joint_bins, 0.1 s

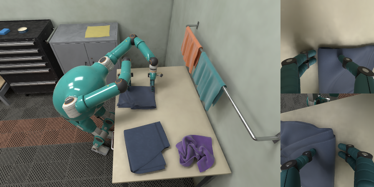R joints 144 -4 -79 76 103 -99 0, 294 210 825, 11 -24 -96, -32 91 -26, 57, tips 0 -38 145, 12 36 146, -12 36 146. L joints 142 95 -110 114 -67 65 -34, 491 266 826, 7 -26 -96, 25 -93 27, 57, tips 0 38 145, 12 -37 146, -12 -36 146. Torso joints 301. Base. Camera 684 -680 1802, -21 64 -74, 95 30 0

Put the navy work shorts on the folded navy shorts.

128 128 128 129 128 128 128 100 128 130 128 128 125 128 128 126 128 128 128 128 128 128 127 128 100 128 126 128 128 130 128 128 130 128 128 128 128 128
